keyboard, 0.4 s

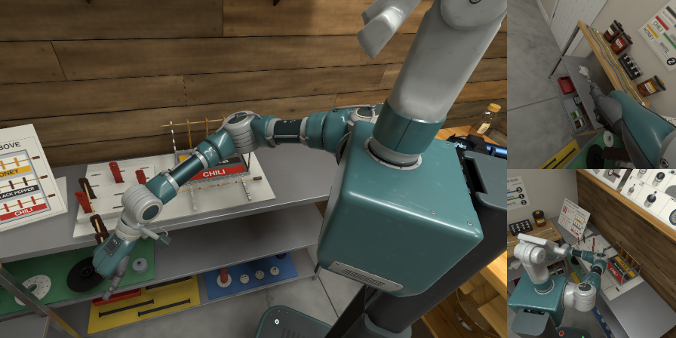R -295 690 329, -6 100 4, -64 -1 -77, 0, tips 54 100 78, 23 47 56, 5 45 53, -12 42 47, -29 43 47. Base. Camera 760, 4 67 74, 100 -7 0

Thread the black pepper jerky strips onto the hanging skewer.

> a5 r1 w6
